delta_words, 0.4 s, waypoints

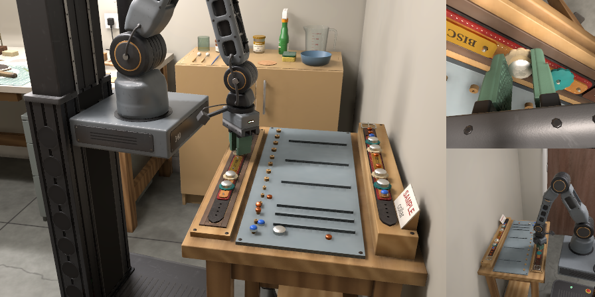R 41 496 1124, 0 100 0, -49 0 87, 23. Base. Camera 528, 0 41 91, 100 1 0

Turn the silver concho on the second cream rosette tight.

R down 1 cw 52 close 9 B500500500
